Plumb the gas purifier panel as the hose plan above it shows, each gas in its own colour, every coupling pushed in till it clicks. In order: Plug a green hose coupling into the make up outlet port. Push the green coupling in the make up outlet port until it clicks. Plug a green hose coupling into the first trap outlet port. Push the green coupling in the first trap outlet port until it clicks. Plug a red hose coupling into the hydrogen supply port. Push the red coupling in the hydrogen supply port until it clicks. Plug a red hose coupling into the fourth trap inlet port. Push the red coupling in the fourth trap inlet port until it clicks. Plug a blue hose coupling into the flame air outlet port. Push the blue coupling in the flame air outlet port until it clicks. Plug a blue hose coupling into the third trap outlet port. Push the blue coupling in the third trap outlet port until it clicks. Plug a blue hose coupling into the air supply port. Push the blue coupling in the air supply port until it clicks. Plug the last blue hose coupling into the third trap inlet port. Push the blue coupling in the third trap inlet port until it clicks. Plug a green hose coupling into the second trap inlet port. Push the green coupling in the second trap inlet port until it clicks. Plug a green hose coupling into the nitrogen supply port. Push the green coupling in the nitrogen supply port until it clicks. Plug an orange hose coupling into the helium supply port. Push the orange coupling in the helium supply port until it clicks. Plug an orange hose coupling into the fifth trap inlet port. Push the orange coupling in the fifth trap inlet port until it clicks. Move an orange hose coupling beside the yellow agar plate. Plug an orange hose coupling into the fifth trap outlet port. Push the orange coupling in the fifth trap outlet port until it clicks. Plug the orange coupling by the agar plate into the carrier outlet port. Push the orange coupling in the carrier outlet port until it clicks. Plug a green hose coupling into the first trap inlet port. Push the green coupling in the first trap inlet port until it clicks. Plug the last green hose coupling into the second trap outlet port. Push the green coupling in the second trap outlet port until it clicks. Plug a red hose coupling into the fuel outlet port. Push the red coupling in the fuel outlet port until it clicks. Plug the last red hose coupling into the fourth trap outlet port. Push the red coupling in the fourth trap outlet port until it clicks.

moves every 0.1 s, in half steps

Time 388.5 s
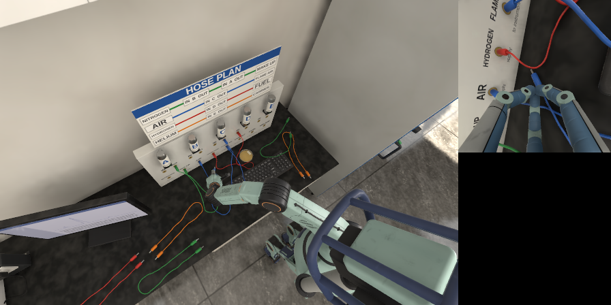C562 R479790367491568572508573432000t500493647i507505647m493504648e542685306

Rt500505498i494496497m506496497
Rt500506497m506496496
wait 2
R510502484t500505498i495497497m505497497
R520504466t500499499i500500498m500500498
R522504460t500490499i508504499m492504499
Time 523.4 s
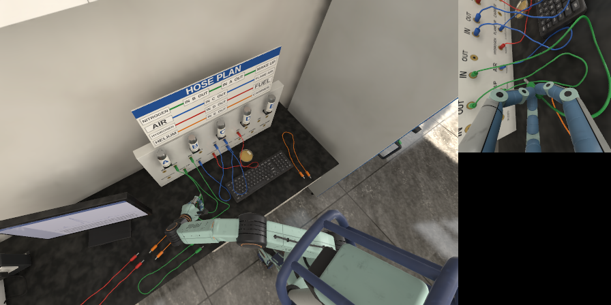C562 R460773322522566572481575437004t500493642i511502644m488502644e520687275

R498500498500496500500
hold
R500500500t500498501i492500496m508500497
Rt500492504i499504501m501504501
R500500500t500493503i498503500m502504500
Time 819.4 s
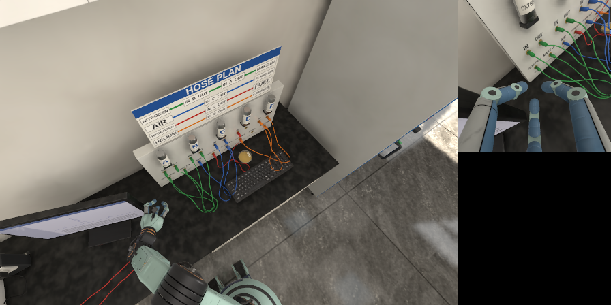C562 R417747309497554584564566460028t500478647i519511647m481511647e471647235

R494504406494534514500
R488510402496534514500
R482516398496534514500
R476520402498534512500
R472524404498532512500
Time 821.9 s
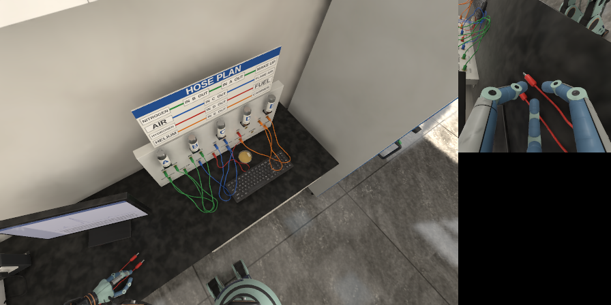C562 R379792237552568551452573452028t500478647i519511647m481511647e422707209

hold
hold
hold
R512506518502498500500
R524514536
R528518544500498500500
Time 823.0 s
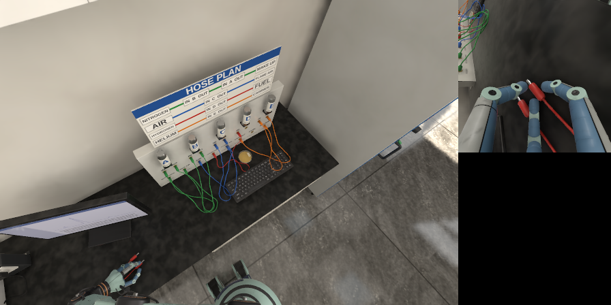C562 R385799246551568553453573451028t500478647i519510646m481510646e423704215

R500510500t500505499i496499499m504499499
R500510500t500508497i491497497m509497497
R500510500t500511495i487496494m513495494
Ri488496495m512496495
R500506502t500506497
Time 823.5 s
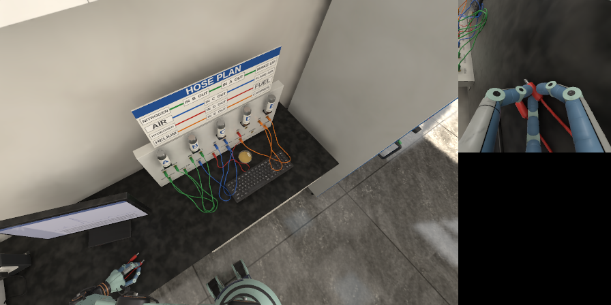C562 R385800246551568553453573451010t500487644i513504643m487504643e423706214

R500508502t500505498m510498496
R502508500i490499496
R502510500
hold
Rm509500496
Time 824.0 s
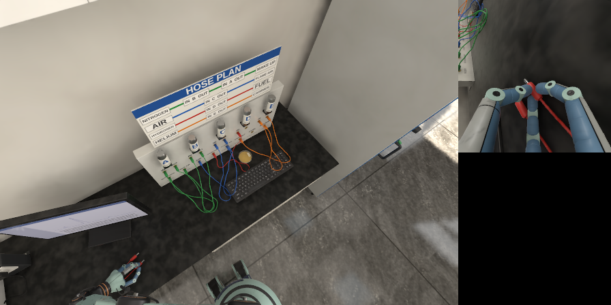C562 R385800246551568553453574452010t500487644i513503643m487503643e423706214

R502502502
R502494502
R500480502
R500466500m510498496
R500460498i491498496
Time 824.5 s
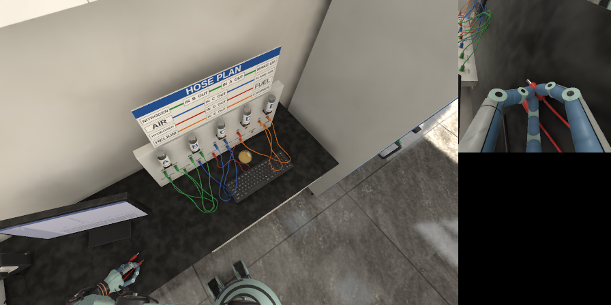C562 R385796246551568553453573451006t500492642i512504643m488504643e424703215

R500462498t500502499i491498496m510497496
R500474500t500501500
Rt500501500
Rm509498496
R500500500
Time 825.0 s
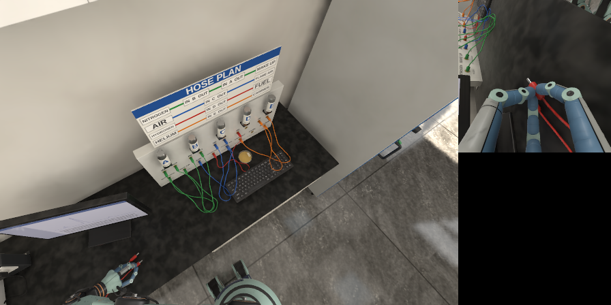C562 R385791246551568553453573451005t500493642i512504644m489503644e425699215

hold
hold
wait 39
R506500498
R514502496
R520508494
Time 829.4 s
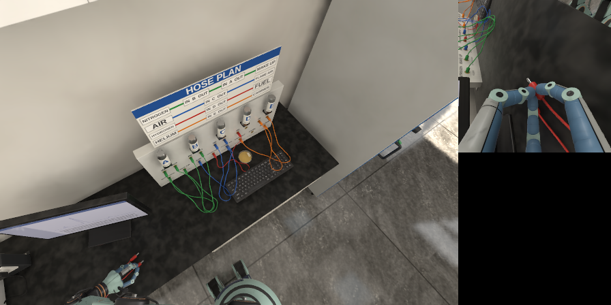C562 R387791245551568553453573451005t500493642i512504644m489503644e425697215

R522514492
R518518492
R514520494
R508520498
R502520500
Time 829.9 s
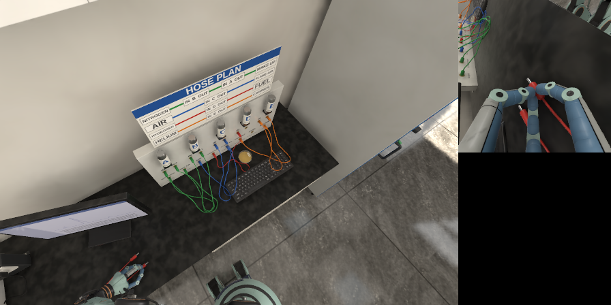C562 R391796244551568553453573451005t500493642i512504644m489503644e425697214

R500518500
R500514500i491498496
Rt500497501i495500498m505501498
Rt500490503i502504501m498505501
Rt500486504i506507503m493508503
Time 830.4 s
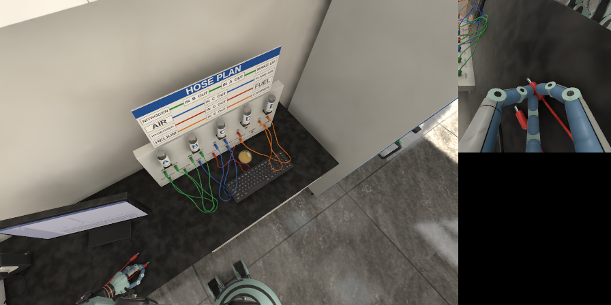C562 R391798244551568553453573451007t500490643i512504644m489503644e425699214

Ri507507503m491509503
Ri507507503m492508503
Ri503503501m496503501
R500498500
R500494500
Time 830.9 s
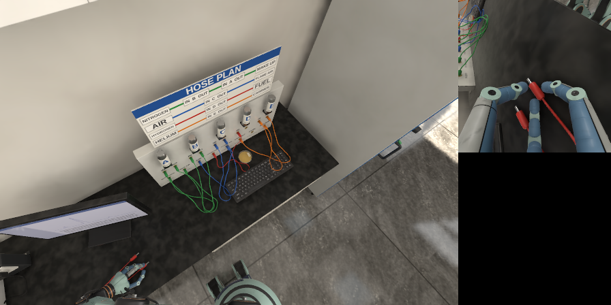C562 R391798244551568553453573451028t500478646i519511647m481511647e425699214

R500480500
R498468496i501500500m501500500
R492474480502500498500i500499500
R486486464
R484492458504500496500
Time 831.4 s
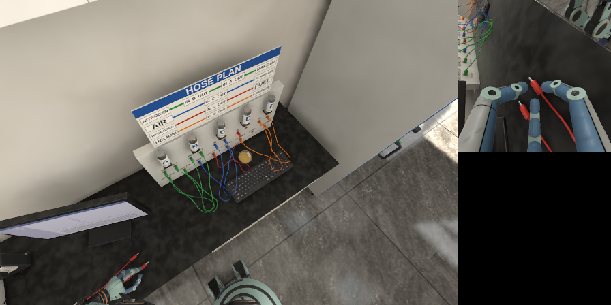C562 R390793240551567553453574452028t500478646i519511647m481511647e425697211

R484492462504500496500
R490498476
R496500490
hold
hold
R500500500
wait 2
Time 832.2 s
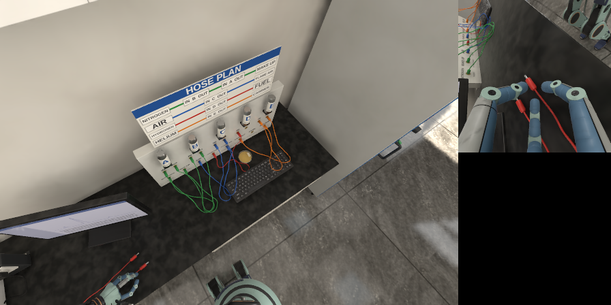C562 R387792234553565554455576453027t500478646i519511647m481511647e424700208

R508508520500504502500
R514516540498508502500
R516520550496510504500
R516520544496510504500
R510520526
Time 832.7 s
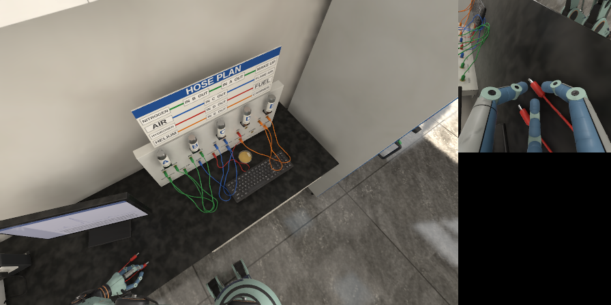C562 R391796243555568549450574455027t500478646i519511647m481511647e425700215

R504520510
R500518500
R500516498t500501500i499500500m500499500
R500514500t500503499i495499498m504499498
Rt500507498i491498497m509498497
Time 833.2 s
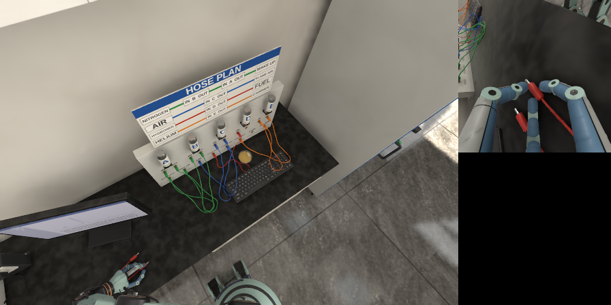C562 R391799244555568549449573455023t500479646i518506645m482506645e424702215

R502510502t500509496i487497495m513497495
R502510500t500508497m511497496
R500508500t500506497i490498496m510498496
R500508500
R502510500t500505498i491500497m510500497
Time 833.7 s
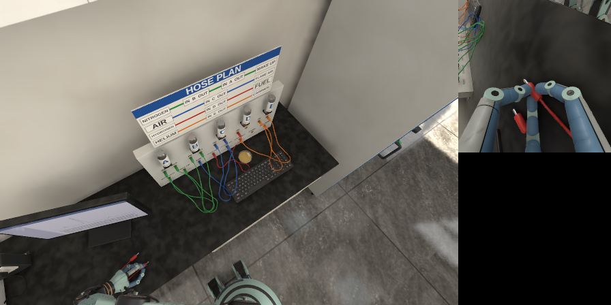C562 R391800244555568549449574455011t500486644i513502643m487502643e424703215

R502512500
R502512500498502500500m510501497
R502510502i491501497
R502504502
R502494500
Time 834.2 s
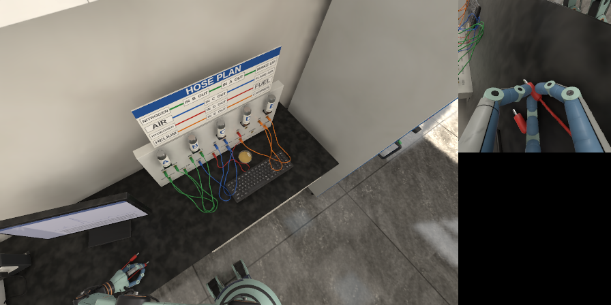C562 R391800244555568548449573455011t500485644i513502643m487502643e424703216

R502480500
R500468500t500503499i490499495m510499495
R500462500t500501500i489498495m511498495
R500462500t500500501
R500474500
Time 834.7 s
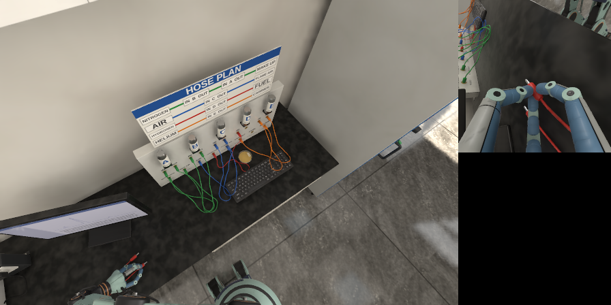C562 R391792245555568548449573455009t500489643i513504644m487504644e425697216

R500488500i488499495
hold
hold
Rm512498494
hold
R500496500t500501499i487498493m513497493
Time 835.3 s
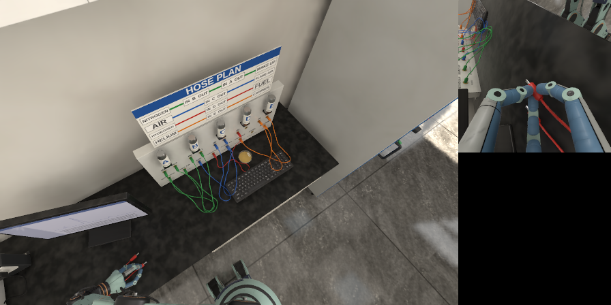C562 R391791245555568548449573455009t500489643i513504644m487504644e426696216

R504476502502496498500i486497493m514497493
R508450504506494496500
R512424508508492492500i485497493m515497493
R518406512506490490500
R524398518504492492500i485498493
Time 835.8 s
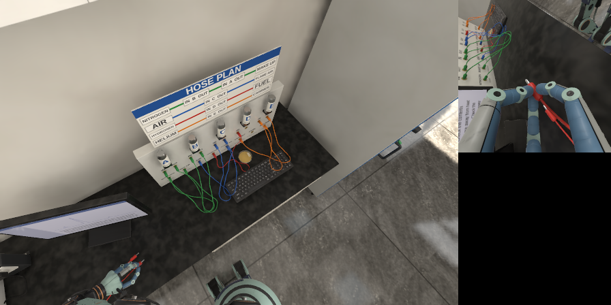C562 R394775246555563554455577455009t500489643i512504644m487504644e430685215

R530398522502494496500m515497492
R532400526500496498500i485498492
R532402530498498500500
R528404536496498504500m515498492
R524404540494498506500
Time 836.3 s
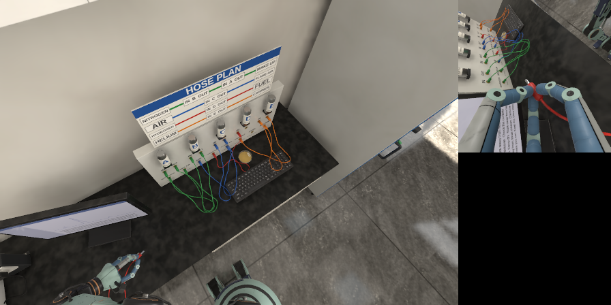C562 R403745255552565556457576452009t500489643i512504644m487504644e445664218

R520404542492498506500m516498492
R520402544492496506500
R522406546492494508500t500500501
R526406546492494508500i484498492
R528406546490492506500
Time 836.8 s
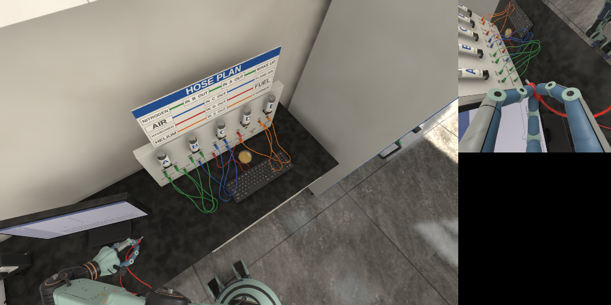C562 R408721266545572553454569444009t500489644i512504644m488504644e462649223

R528408546490490506500i484499492
R530408546490488506500
R532406546488486508500
R532406546488484508500
R534408546488484508500t500499500
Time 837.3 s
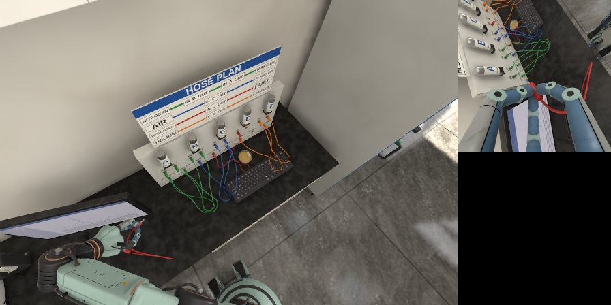C562 R417696279532581549457559431009t500489644i512504644m488504644e479641225

R536410544486480508500m517498491
R536408544488476506500
R536408540496476504500
R536408538502476502500
R536412534508476500500
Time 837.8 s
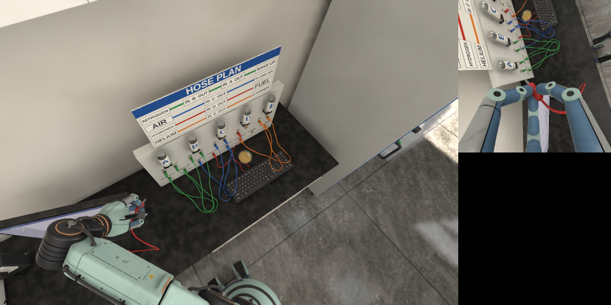C562 R426670290518586548471551419009t500488644i512504644m488504644e491636224

R532420530512480498500
R526432524512484498500
R520442518512488498500i483498491
R516454514512492496500t500499500
R514462512510494496500
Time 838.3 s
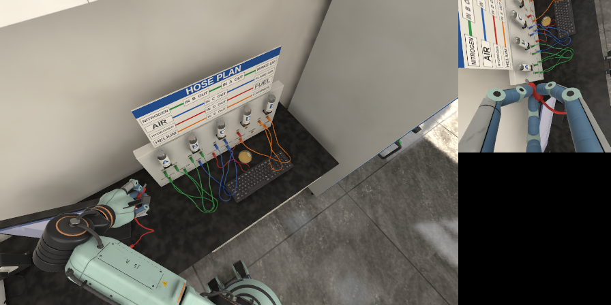C562 R433652297512580559484560422010t500488644i512504644m488504644e496635222

R512466510508496498500
R510472508508496498500
R508474508508496498500t500505497i489496494m511496494
R508476506506498500500
R508476506506498500500
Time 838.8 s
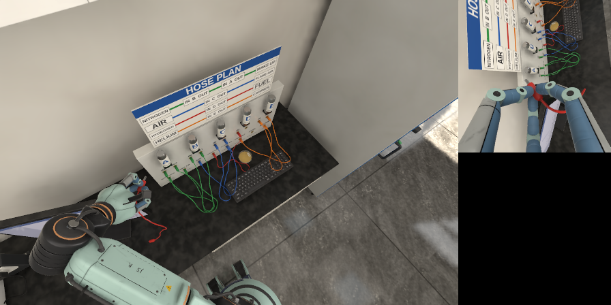C562 R436644299510576565487565425008t500490642i513504644m487504644e498635222

R508476506506498498500t500502499i488497494m512497494
R508476506506498498500i487497494m513497494
R508476506508498498500
R508476506508498498500
R506476506506498498500
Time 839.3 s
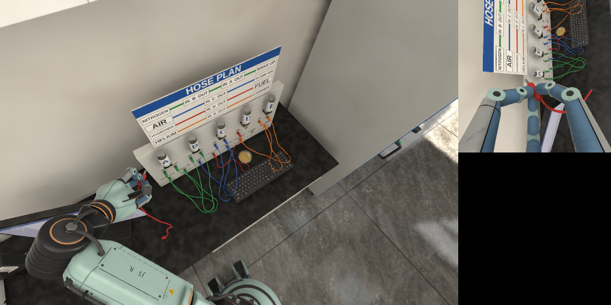C562 R438637301510571569490570429008t500490642i513504644m487504644e498634221

R506474506506498498500i487498493m513498493
R506474506508498498500t500501500
R508474504508498500500
R508472504508498500500
R508468506510500498500
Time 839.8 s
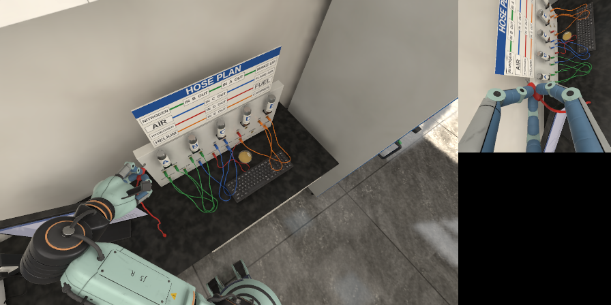C562 R440630303510567574492574434008t500490642i512504644m487504644e498634221

R508462508512500498500i486498493m514498493
R510452508514500498500
R512444508518500498500
R512440508520502498500
R512438506520502498500i486499493
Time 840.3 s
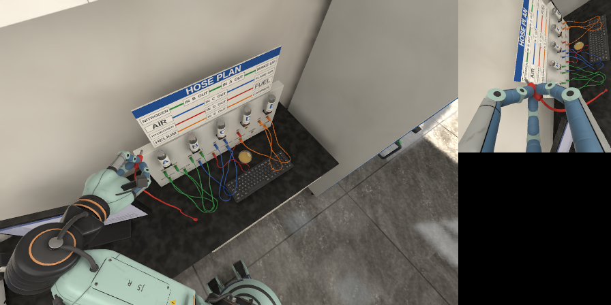C562 R443614305512554583493584446008t500490642i512504644m487504644e497635222

R508436506520502500500
R508434506520504504500m514499493
R506436504520504508500
R504440502518504510500
R502448502516506510500i485498493
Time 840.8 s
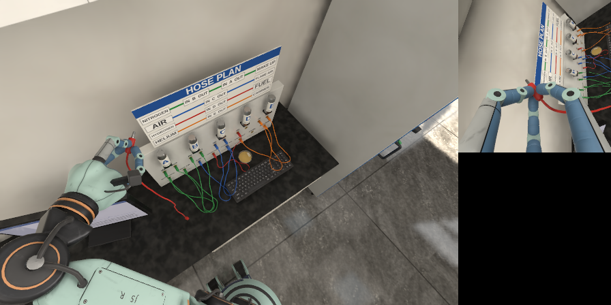C562 R446597306512540591486591462008t500490642i512504644m487505644e490637223

R500462502512504508500m515498493
R500480502508502504500
R502492500
hold
Rt500500501
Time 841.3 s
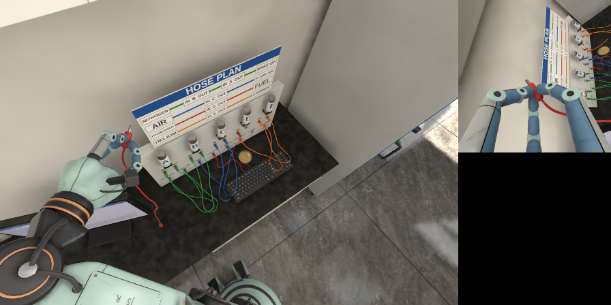C562 R446593307512536593483593466008t500490642i512505644m487505644e487638224

hold
Rt500499500i484498492m515498492
hold
hold
hold
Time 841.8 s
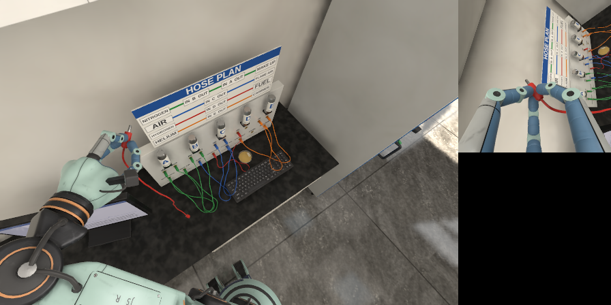C562 R446593307512536593483593466009t500489642i512505644m488505644e487638224

Rt500500501
hold
hold
hold
R500500500498500500500
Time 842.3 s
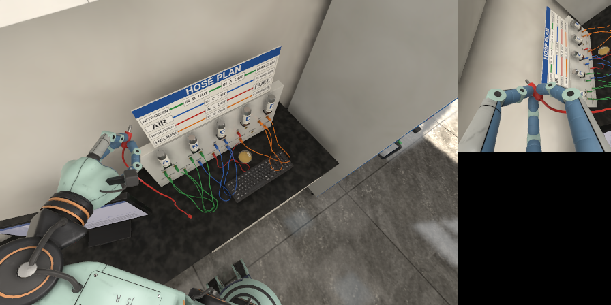C562 R446593307512536593483593466009t500489643i512505644m488505644e487638224

hold
Rm516498492
R500500500
hold
hold
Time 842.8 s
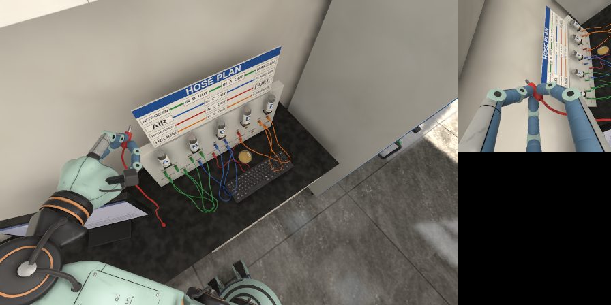C562 R446593307512537592483592466009t500489643i512505644m488505644e486638225

hold
hold
Rt500499500
hold
hold
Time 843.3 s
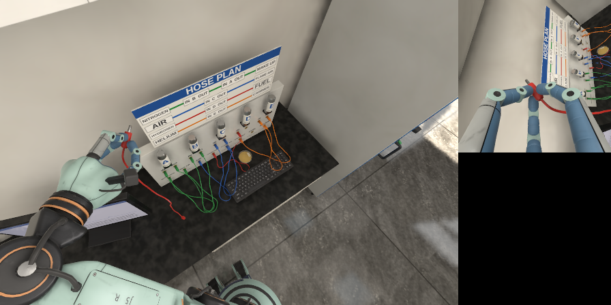C562 R446593307512537592483592466009t500489643i512505644m488505644e486638225

hold
hold
Rt500504498i488496494m511496494
hold
hold
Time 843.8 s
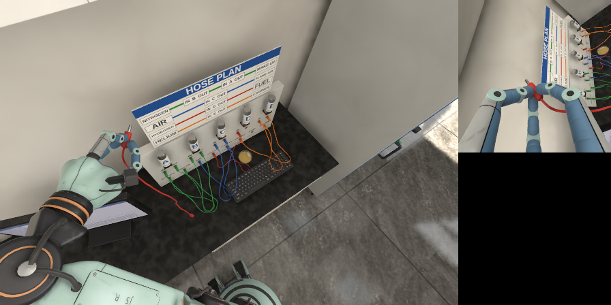C562 R446593307512537592483592466008t500490643i513504644m487504644e486638225

Rm512497494
Rt500502499
hold
Rm513497494
hold
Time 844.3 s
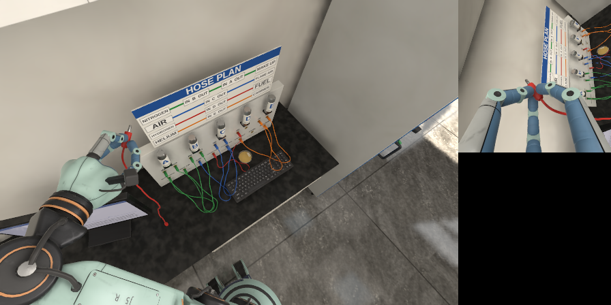C562 R446593307512537592483592466008t500490643i513504644m487504644e486638225

hold
hold
Ri487497494
hold
Ri487498493m513498493
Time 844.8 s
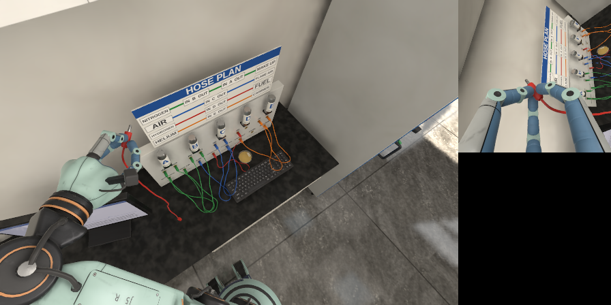C562 R446593307512537592483592466008t500490643i513504644m487504644e486638225

hold
hold
hold
Rt500501499
hold
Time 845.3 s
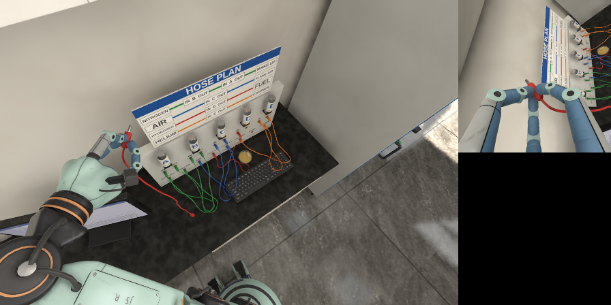C562 R446593307512537592483592466008t500490642i513504644m488504644e486638225

hold
Ri486498494
Rt500501500
Rm514498494
Ri486498493
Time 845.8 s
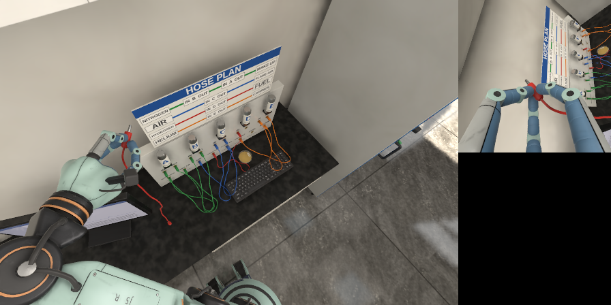C562 R446593307512537592483592466008t500490642i513504644m487504644e486638225

hold
Rm514498493
hold
hold
hold
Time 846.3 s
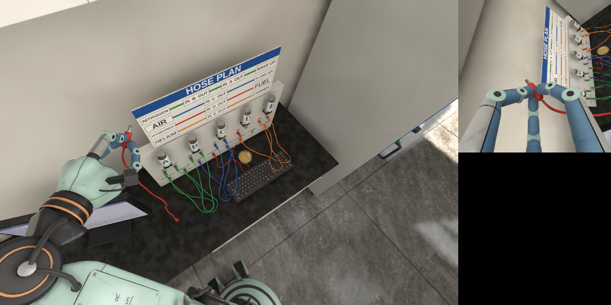C562 R446593307512537592483592466008t500490643i512504644m488504644e486638225

Ri486499493
hold
Rm515498493
hold
hold
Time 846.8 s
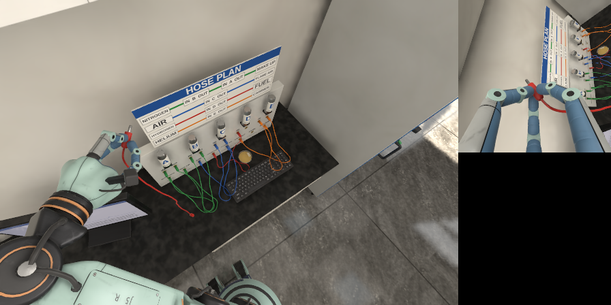C562 R446593307512537592483592466008t500490642i513505644m488505644e486638225

Ri485498493
Rm515498492
hold
hold
Rt500499500i485498492
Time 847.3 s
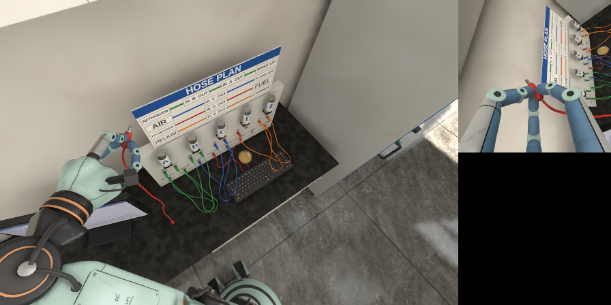C562 R446593307512537592483592466008t500490642i513505644m488505644e486638225

hold
hold
hold
Rt500503499i488496494m511496494
hold
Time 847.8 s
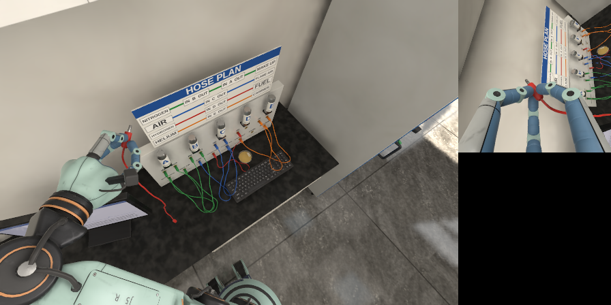C562 R446593307512537592483592466009t500489642i513504644m488504644e486638225

hold
Rm512497494
hold
hold
hold
